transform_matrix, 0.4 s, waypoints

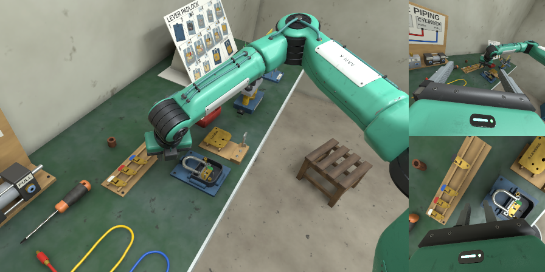R 581 -381 81, 14 -31 -94, -90 -44 1, 31. L 506 69 315, 42 -90 -7, -89 -43 15, 110. Base. Camera 410 115 675, 10 -71 -70, -97 -21 7
right matrix: 0.417 -0.898 0.142 0.581 -0.841 -0.441 -0.314 -0.381 0.344 0.012 -0.939 0.081; gripper: 0.031
left matrix: 0.166 -0.892 0.420 0.506 -0.002 -0.426 -0.905 0.069 0.986 0.149 -0.072 0.315; gripper: 0.110
base: 0.000 0.000 0.000

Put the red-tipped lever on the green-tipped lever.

right matrix: 0.786 -0.501 0.362 0.669 -0.464 -0.865 -0.190 -0.360 0.409 -0.019 -0.912 0.073
left matrix: 0.165 -0.892 0.420 0.506 -0.001 -0.426 -0.905 0.068 0.986 0.149 -0.071 0.316
